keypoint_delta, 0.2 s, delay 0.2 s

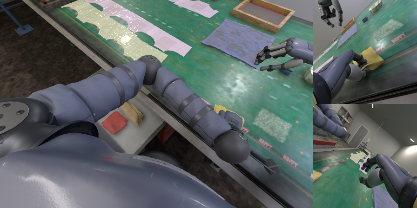R 378 336 339, -51 82 27, -73 -57 38, 21, tips 15 29 124, 23 65 125, 6 65 125, -10 40 66, -21 39 60. L 260 482 147, 8 99 11, -59 14 -79, 1, tips 17 -43 120, 23 -60 124, 6 -59 122, -10 -40 61, -21 -39 55. Base. Head 22 62. Camera 1348, 0 88 47, 100 0 0

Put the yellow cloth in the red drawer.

R500500500t500500500i500500500m500500500r500500500l501500499 L501501502503499503498500496t499502502i500503500m500502501r500499496l500499496
